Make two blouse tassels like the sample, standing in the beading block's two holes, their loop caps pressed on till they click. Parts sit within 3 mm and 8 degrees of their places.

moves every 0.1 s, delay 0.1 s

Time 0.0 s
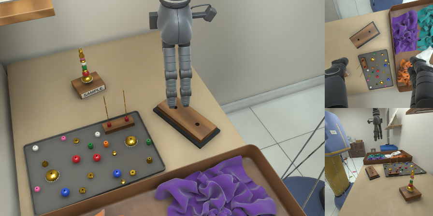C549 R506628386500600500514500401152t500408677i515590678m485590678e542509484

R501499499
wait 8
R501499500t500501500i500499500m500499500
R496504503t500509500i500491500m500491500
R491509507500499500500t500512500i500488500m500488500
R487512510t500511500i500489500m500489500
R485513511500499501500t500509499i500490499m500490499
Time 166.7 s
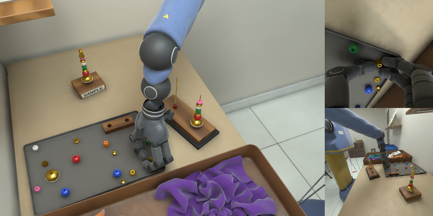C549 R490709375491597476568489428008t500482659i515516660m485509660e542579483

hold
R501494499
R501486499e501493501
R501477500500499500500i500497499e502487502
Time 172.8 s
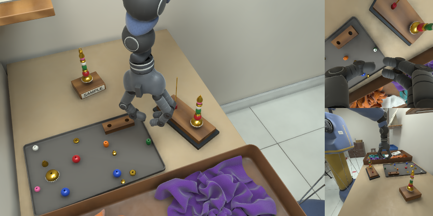C549 R489680390507599488596490475015t500481659i515518660m485518660e546556484

R459522484505498504500e475511456
R460522484505498504500e477513456
R466524487505499504500
R473526489505499504500
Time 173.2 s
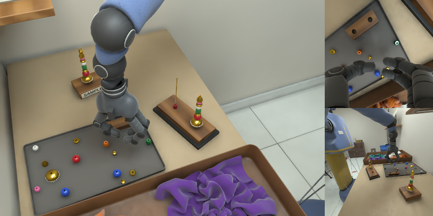C549 R469692382503600496597496478015t500481659i515518660m485518660e533560460

R484524493503499504500
R494519497502499503500
R500511500
hold
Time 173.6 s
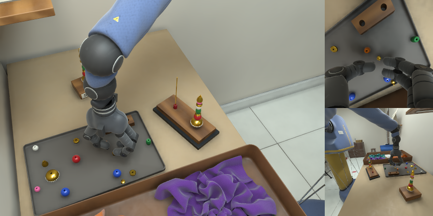C549 R464701381500600500598500479015t500481659i515518660m485518660e530566453

hold
hold
R501504499
R500509498
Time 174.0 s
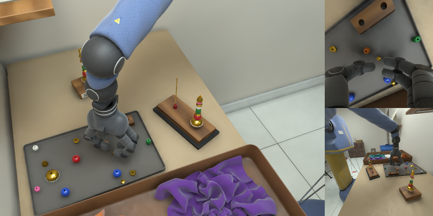C549 R464701380500600500598500479015t500481659i515518660m485518660e530566453

R500511498
R501511499
R502512499
R502510499
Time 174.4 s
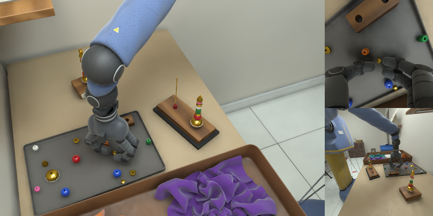C549 R464708380500600500598500479015t500481659i515518660m485518660e529570452

R501505499
hold
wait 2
Rt500505500i500495500m500495500
hold
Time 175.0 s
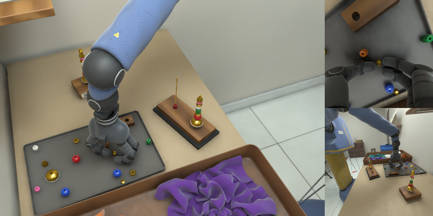C549 R464709380500600500598500479013t500482659i515517660m485517660e529571452

Rt500505500i500495500m500495500
Rt500504500i500495500m500495500
Rt500499500i500499500m500495500
Rm500495499
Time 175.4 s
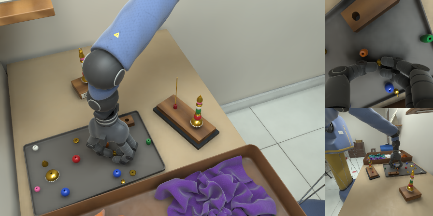C549 R464709380500600500598500479004t500486659i515513661m485512660e529571452

Rt500501498i500498498m500500499
Rt500503498m500501499
R501494500i500498499m500501500e499498496
R501486500e500491497
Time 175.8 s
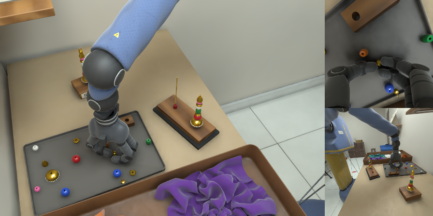C549 R464709380500600500598500479003t500485658i515513660m485510659e529571452

R502478499e501490500
R503472500t500502499i500497499
R509470502
R517468505
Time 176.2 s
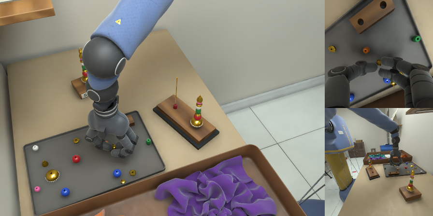C549 R465700380499600500598501479003t500486658i515513660m485510660e530565453

R526467508
R533467511
R537469512e515481526
R539471513e517480527
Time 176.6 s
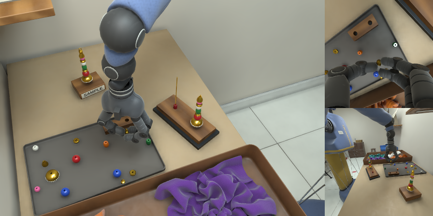C549 R477686385499600500598501479003t500486659i515513660m485510660e536557464

R540472513
R542474513
R543477514
R543479514
